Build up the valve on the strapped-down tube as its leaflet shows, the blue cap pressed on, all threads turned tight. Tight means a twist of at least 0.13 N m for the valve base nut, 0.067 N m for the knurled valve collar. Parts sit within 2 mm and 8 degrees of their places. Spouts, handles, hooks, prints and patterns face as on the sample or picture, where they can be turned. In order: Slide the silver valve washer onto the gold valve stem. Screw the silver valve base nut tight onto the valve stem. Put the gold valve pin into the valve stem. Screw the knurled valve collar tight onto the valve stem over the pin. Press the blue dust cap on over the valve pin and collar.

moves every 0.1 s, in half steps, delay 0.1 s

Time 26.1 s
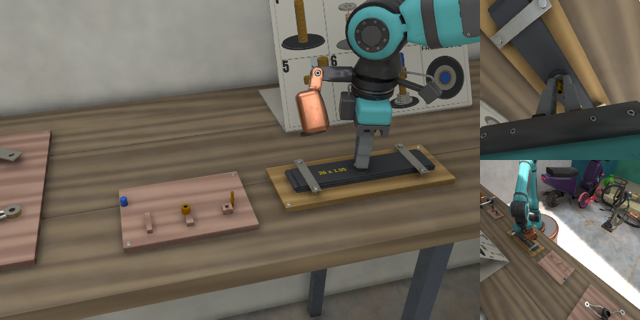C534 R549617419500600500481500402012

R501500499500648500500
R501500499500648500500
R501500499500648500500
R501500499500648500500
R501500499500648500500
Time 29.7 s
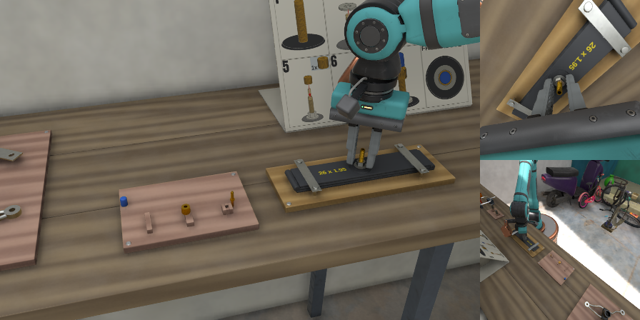C534 R549617419501600500404501529021

R501498499499358501500
R503498500499358501500
R503498500499358501500
R503498500501356501500
R501498499501356501500
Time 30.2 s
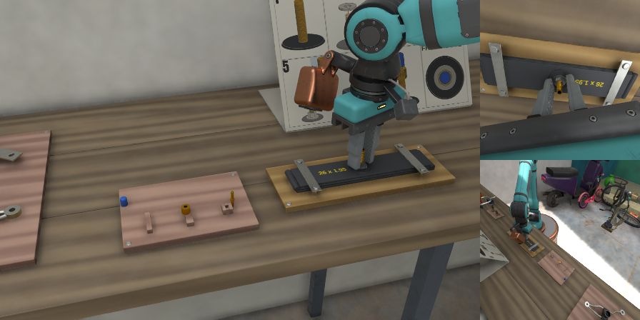C534 R549618419501600500424500435021

R501498499500358500500
R501498499500358500500
R503498500500358500500
R503496500499358501500
R503496500499358501500
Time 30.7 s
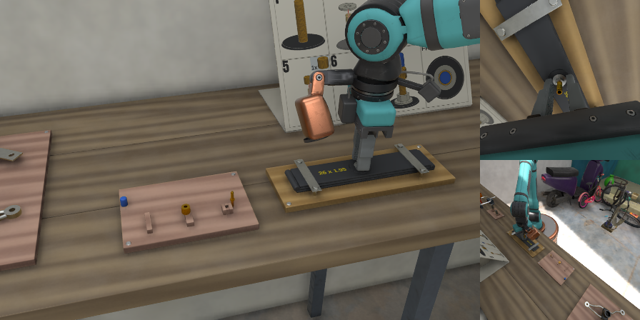C534 R549618419500600501513501401021

R501498499499358499500
R501498499500358500500
R501498499500358500500
R501498499500358500500
R501498499500368500500
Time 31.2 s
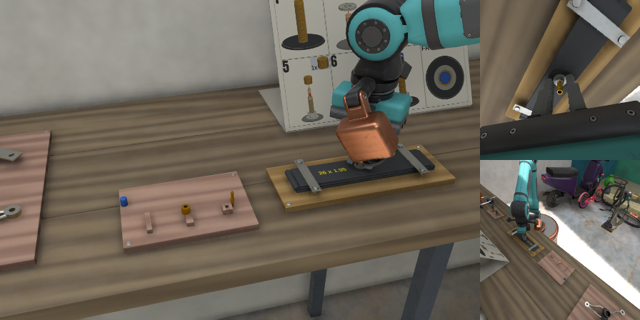C534 R549617419500600500591500457021

R500498500500388500500
R501498501500418500500
R503498500500452500500
hold
hold
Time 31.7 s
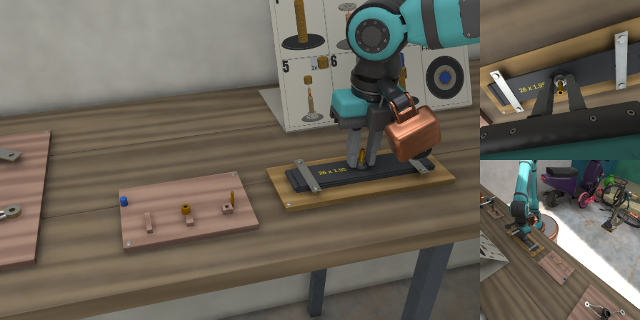C534 R549618419500600500598500520021

hold
hold
R501496499500500500495
hold
R501498499500500500495
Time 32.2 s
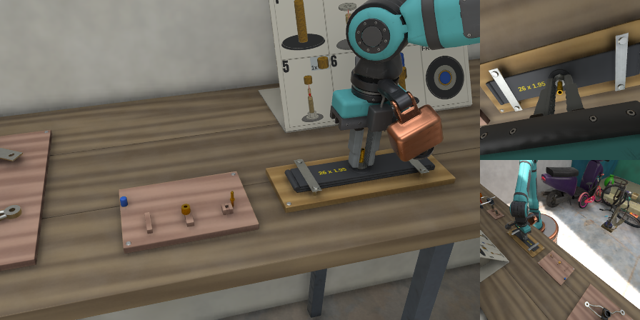C534 R549617419500600500598500522016

hold
R500498500500500500496
hold
R500498500500514500500
R500498500500536500500
R500498500500570500500
R500498500500602500500
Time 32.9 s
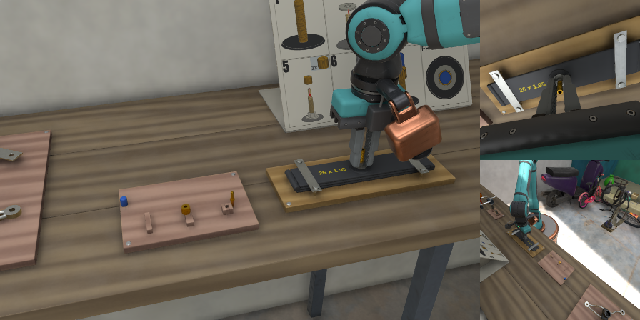C534 R549617419500600500599500515012

R501498499500624500500
R501498499500636500500
R501498499500642500500
R501498499500642500500
R501498499500642500500
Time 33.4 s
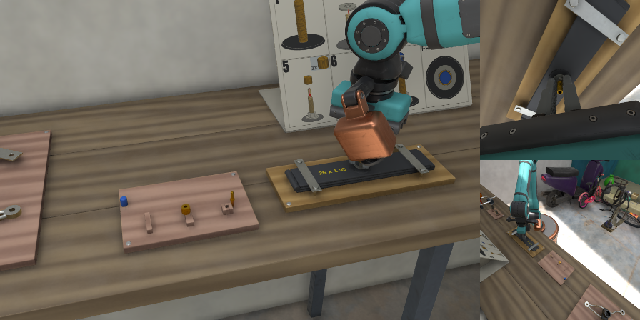C534 R549617419500600500578500438012

R501498499500642500500
R501498499500642500500
R501498499501642499500
R501498499501642499500
R501498499501642499500
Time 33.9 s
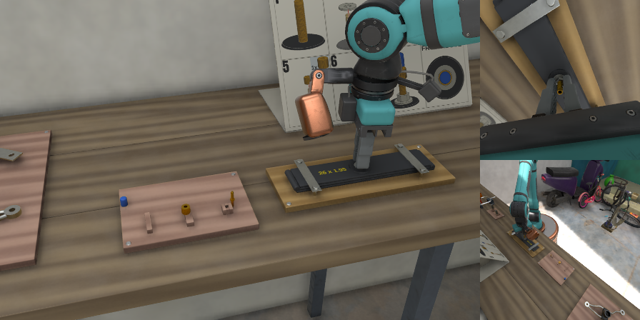C534 R549617419500600499491499400012

R501498499500642500500
R501498499501642501500
R501498499500644500500
R501498499501644499500
R501498499501642499500
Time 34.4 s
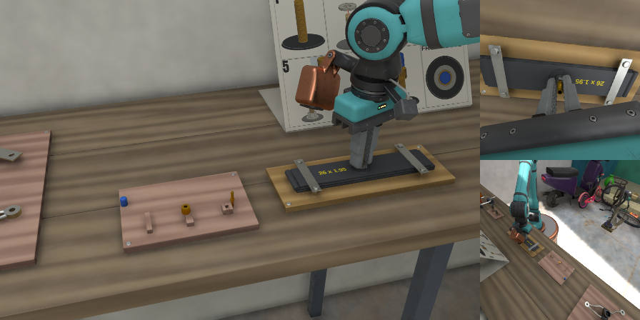C534 R549618419500600500411500454012

R501498499500642500500
R501498499500642500500
R501498499500642500500
R501498499500642500500
R501498499500642500500
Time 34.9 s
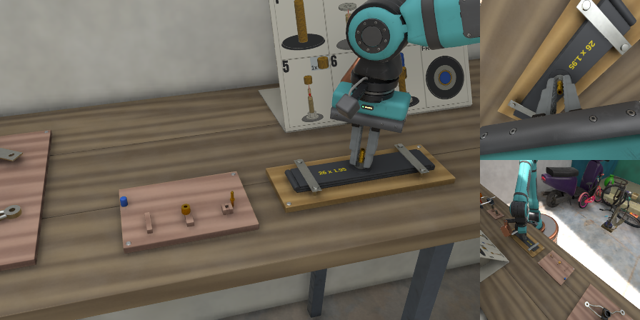C534 R549618419500600500413500550012

R501498499500642500500
R501498499500642500500
R501498499500632500500
R501498499500614500500
R500498500500582500500
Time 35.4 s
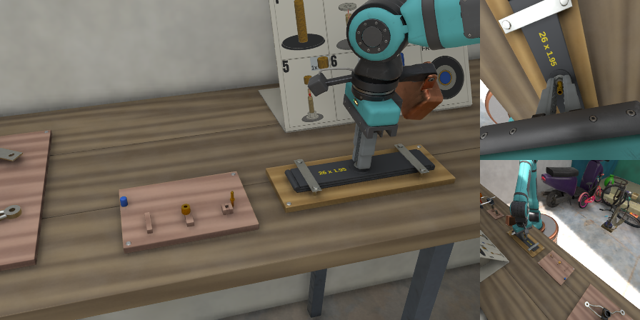C534 R549618419500600500494500600012

R500498500500548500500
hold
hold
hold
hold
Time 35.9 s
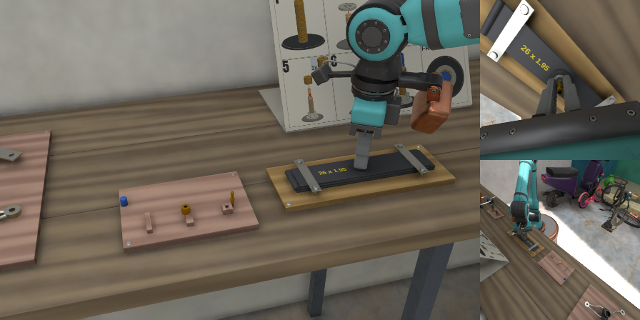C534 R549618419500600500531500595012

R500498500500498500510
R500498500500498500509
hold
hold
R503498497500496500500
R503498497500476500500
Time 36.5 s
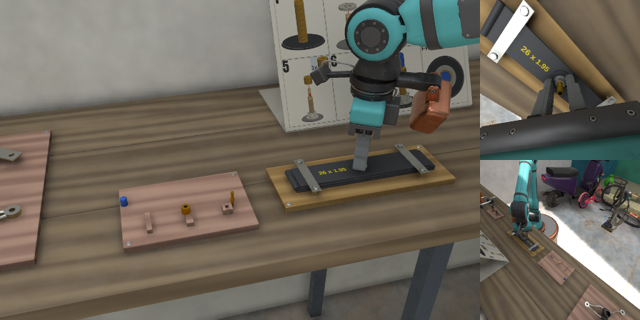C534 R549618419500600500530500595021

R501498499500450500500
R501498499500414500500
R501498499500386500500
R503498500500368500500
R503496500500362500500
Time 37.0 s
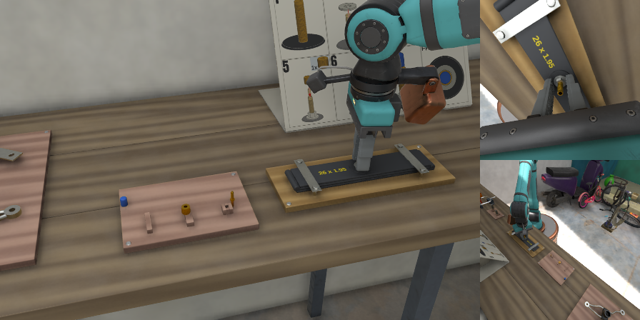C534 R549618419500600500491500600021

R503496500500358500500
R501498499500358500500
R501498499500358500500
R501498499500358500500
R501498499500358503500
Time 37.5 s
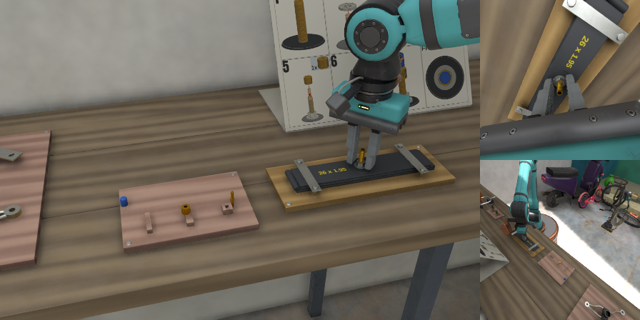C534 R549618419501600500412501547021

R501498499500358503500
R503498500499358501500
R503496500500358500500
R503496500500358500500
R501498499500358500500
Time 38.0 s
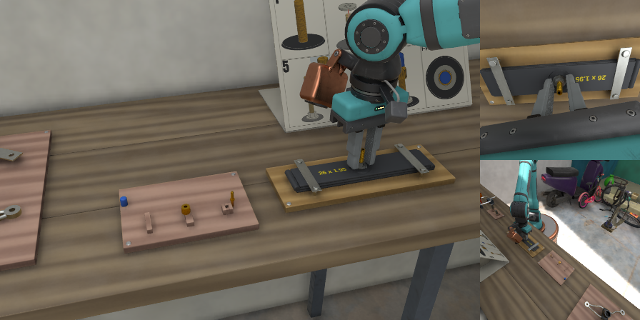C534 R549618419500600500412500452021

R501498499500358500500
R501498499500358500500
R503498500499358501500
R503498500499356501500
R503498500499356501500
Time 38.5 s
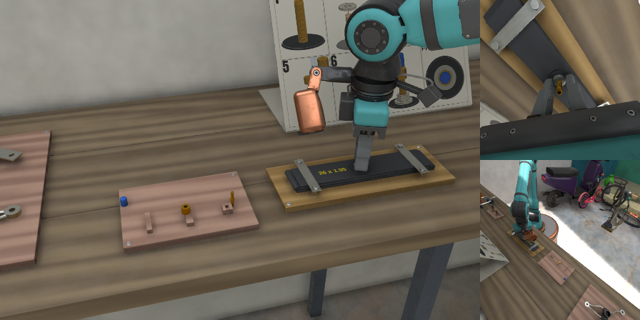C534 R549618419500600500493500400021

R501498499500358500500
R501498499500358500500
R500498500500358500500
R500498500500358500500
R500496500500360500500
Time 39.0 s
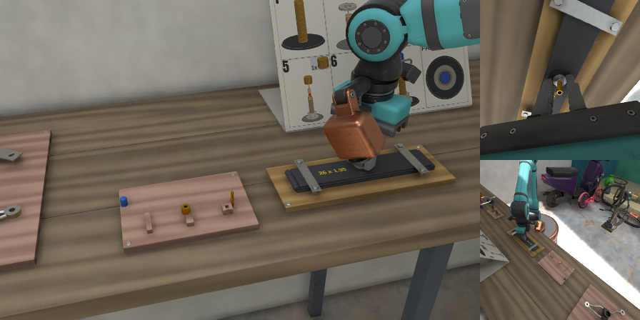C534 R549618419500600500580500441021

R501496499500378500500
R503496500500402500500
R503498500500436500500
hold
hold
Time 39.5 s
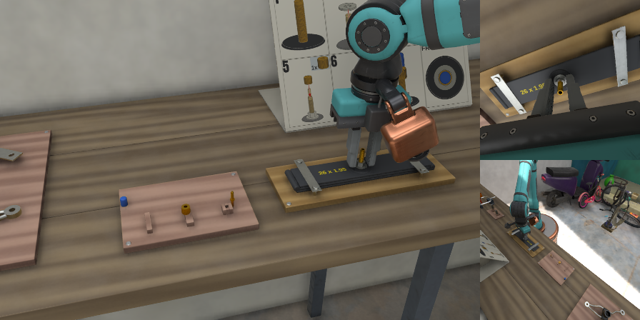C534 R549618419500600500599500516021

R501498499
hold
R501498499500500500495
hold
R501498499500500500495
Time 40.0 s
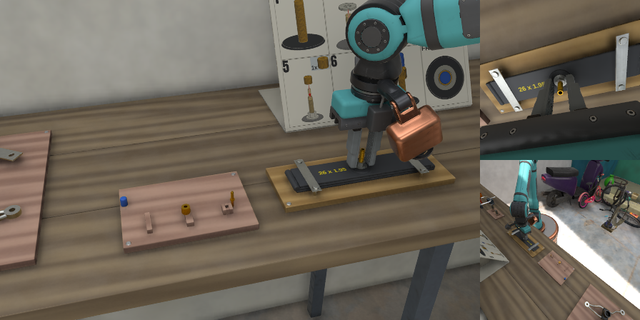C534 R549618419500600500598500522017

hold
R501498499500500500496
hold
R501498499500504500500
R501498499500524500500
R501498499500552500500
R501498499500586500500
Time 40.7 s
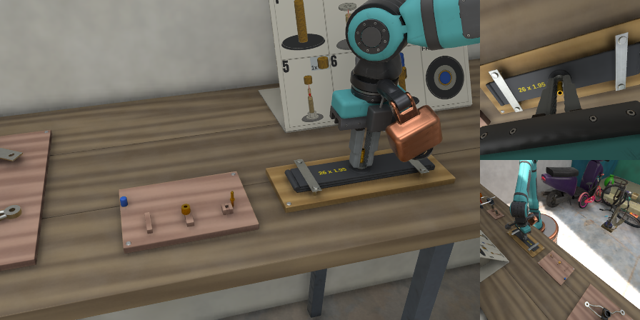C534 R549618419500600500598500518012

R501498499500614500500
R501498499500630500500
R501498499500638500500
R501498499500642500500
R501498499500642500500
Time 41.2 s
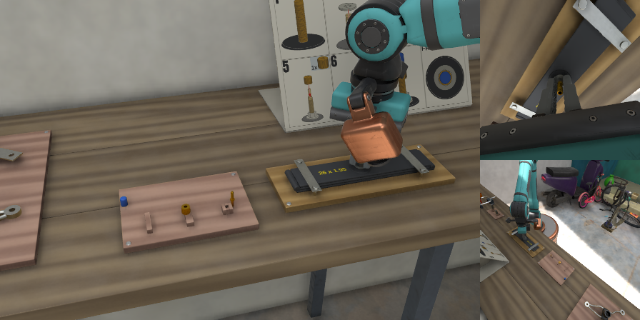C534 R549618419500600500584500446012

R501498499500642500500
R501498499500642500500
R501498499500642500500
R501498499500642500500
R501498499500642500500
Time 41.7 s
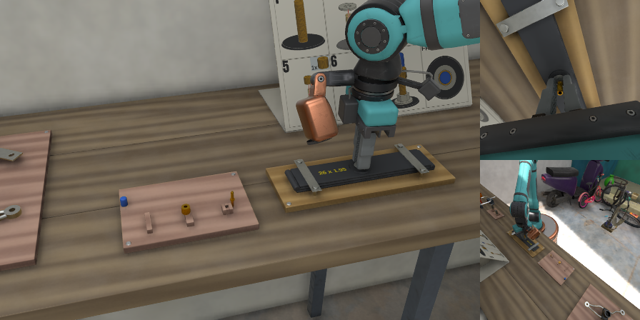C534 R549618419500600500500500400012

R501498499500642500500
R501498499500642500500
R501498499500642500500
R501498499500644500500
R501498499500644500500
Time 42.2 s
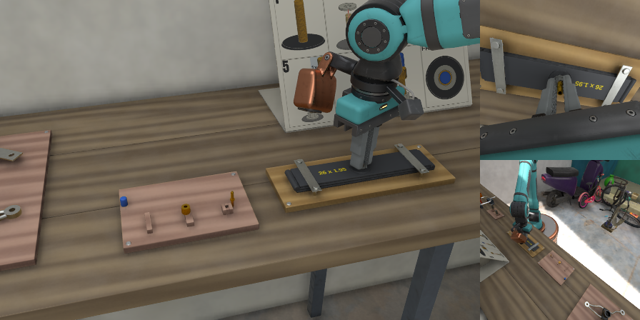C534 R549618419500600500416500445012

R501498499500642500500
R501498499500642500500
R501498499500642500500
R501498499500642500500
R501498499500642500500
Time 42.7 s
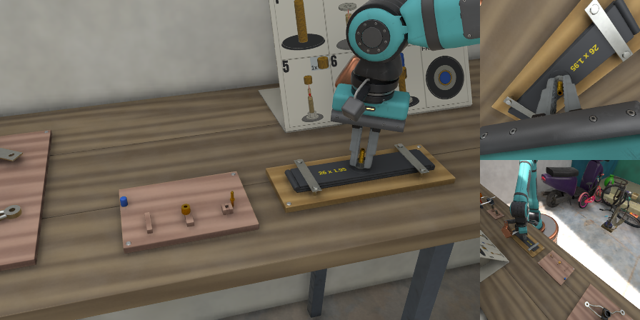C534 R549618419500600500409500541012

R501498499500642500500
R501498499500642500500
R501498499500640500500
R501498499500622500500
R501498499500600500500
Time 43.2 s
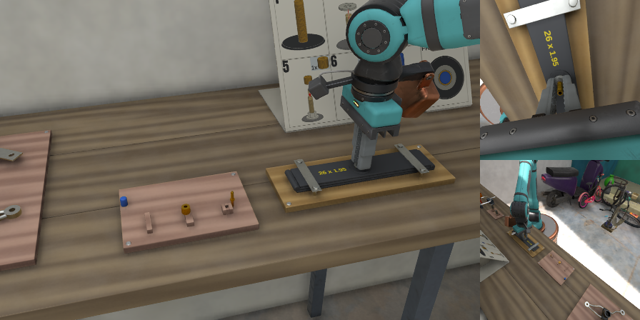C534 R549618419500600500485500599012

R501498499500564500500
hold
hold
hold
hold
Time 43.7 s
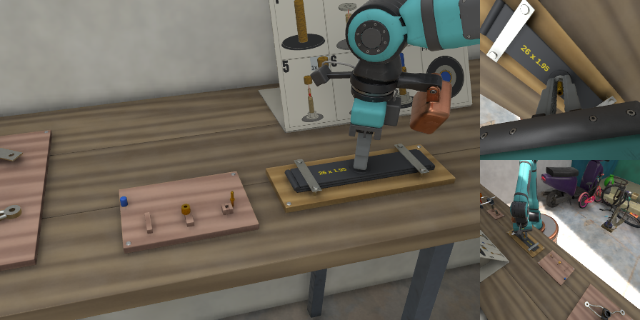C534 R549618419500600501530499595012

hold
R501498499500500500510
R501498499500500500509
hold
hold
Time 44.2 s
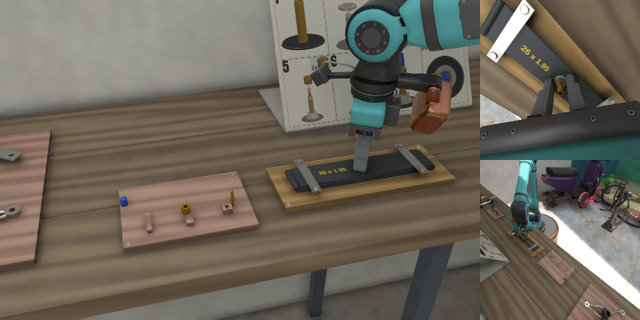C534 R549618419500600500530500595021

R501496499500488500500
R501496499500464500500
R501498499500432500500
R503498500500400500500
R503498500500376500500
R503498500500364500500
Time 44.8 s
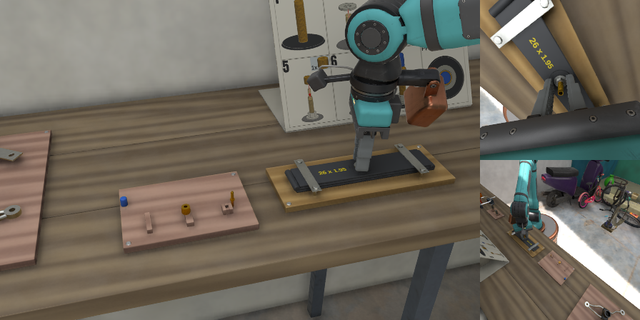C534 R549618419500600500500500600021

R501498499500360500500
R501498499500358500500
R501498499500358500500
R501496499500358500500
R501496499500358500500
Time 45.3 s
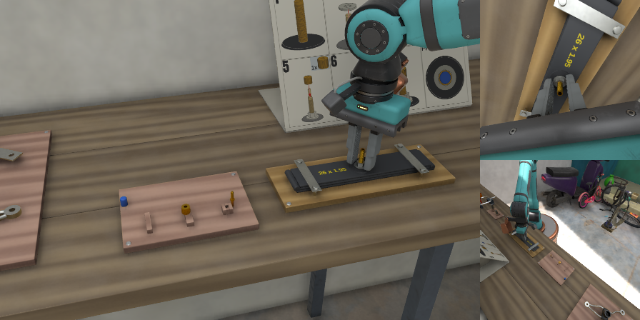C534 R549618419500600500417500556021

R503496500500358500500
R503498500499358501500
R503498500499358501500
R501498499499358501500
R501498499500356500500
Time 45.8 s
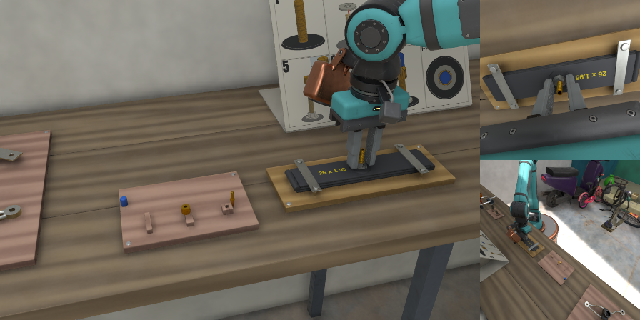C534 R549618419500600500408500461021

R501498499500356500500
R501498499500358500500
R503498500499358501500
R503498500499358501500
R503498500499358501500
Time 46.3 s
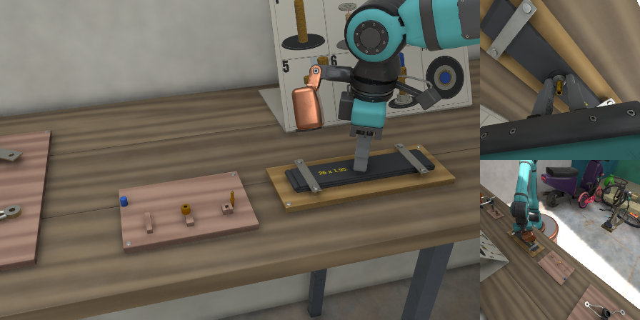C534 R549618419500600500483500401021

R500498500500358500500
R500498500500358500500
R501498499500358500500
R501496499500358500500
R501496499500358500500
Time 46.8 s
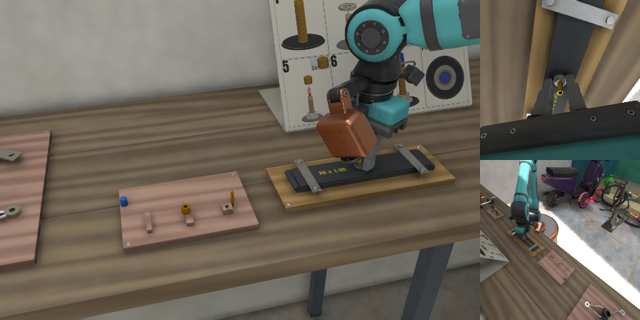C534 R549618419500600500574500433021

R501498499500368500500
R503498500500388500500
R503498500500418500500
R503498500500452500500
hold
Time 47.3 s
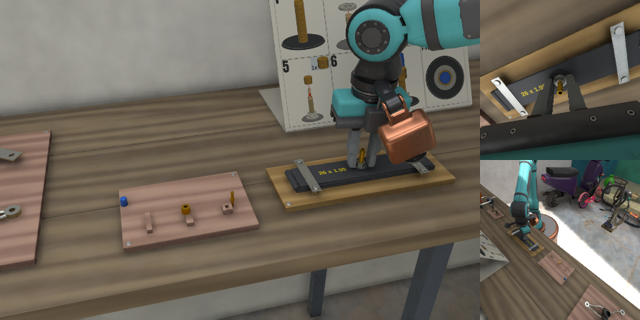C534 R549618419500600500599500512021

hold
hold
hold
R501496499500500500495
hold
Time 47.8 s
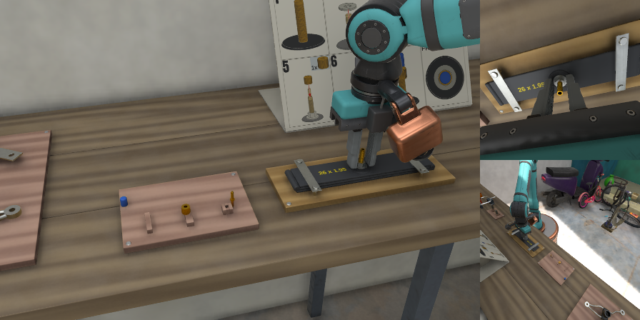C534 R549618419500600500598500522021

R501498499500500500495
hold
R501498499500500500496
hold
R501498499500512500500
R501498499500536500500
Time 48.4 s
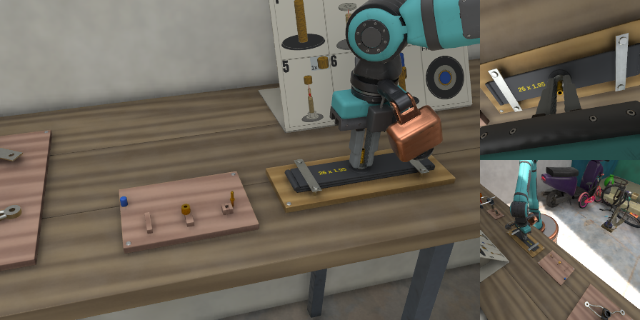C534 R549618419500600500598500522012

R501498499500566500500
R501498499500596500500
R501498499500618500500
R501498499500630500500
R501498499500634500500
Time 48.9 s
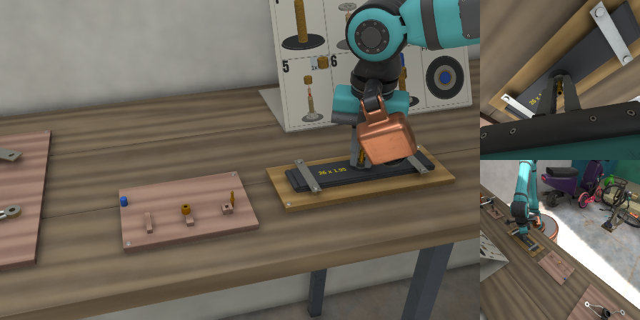C534 R549618419500600500594500466012

R501498499500636500500
R501498499500636500500
R501498499500636500500
R501498499500636500500
R501498499500636500500
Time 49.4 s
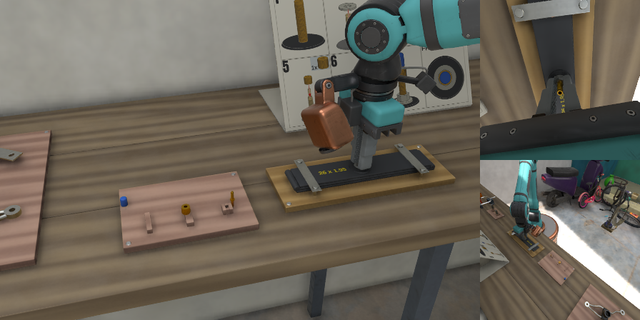C534 R549618419500600500527500404012

R501498499500636500500
R501498499500636500500
R501498499500636500500
R501498499500636500500
R501498499500636500500
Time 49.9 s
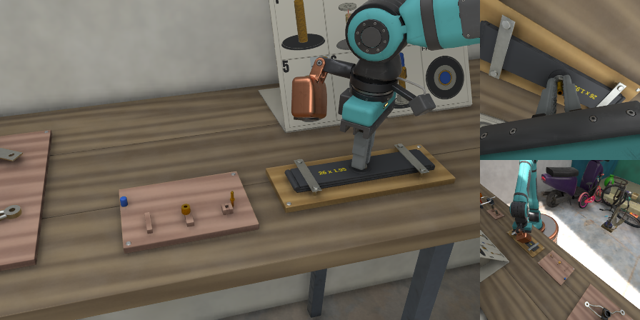C534 R549618419500600500437500422012

R501498499500636500500
R501498499500636500500
R501498499500636500500
R501498499500636500500
R501498499500636500500
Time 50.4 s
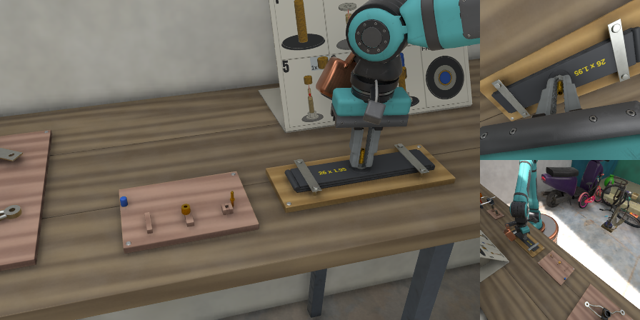C534 R549618419500600500400500507012

R501498499500626500500
R501498499500608500500
R501498499500578500500
R501498499500548500500
hold
